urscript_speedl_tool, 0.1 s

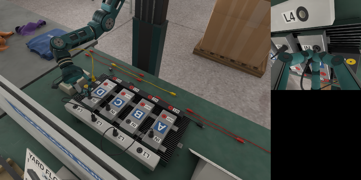R -226 625 549, 37 92 -10, -22 19 96, 4, tips 0 -15 152, 0 0 148, -14 8 151. Base. Camera 769, 2 74 67, 100 -3 0

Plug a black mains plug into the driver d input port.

speedl(in_tool([0.008, 0.004, 0.024, 0.00, 0.00, 0.00]), a=5)
rq_move(255)
set_thumb([0.000, 0.000, 0.000])
set_index([0.000, 0.000, 0.000])
set_middle([0.000, 0.000, 0.000])
set_base([0.000, 0.000, 0.00])
